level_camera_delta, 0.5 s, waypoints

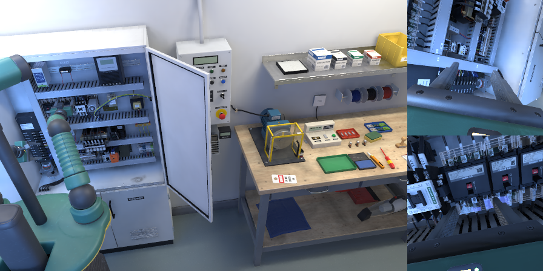R -840 951 1628, -15 0 99, -99 0 -15, 74. L -965 1128 1378, 16 62 77, 9 77 -63, 69. Base. Camera 2259, -2 60 80, 100 3 0

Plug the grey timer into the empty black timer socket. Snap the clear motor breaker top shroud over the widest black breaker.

R500501498500501500515 L500500501500500500500 B500500500
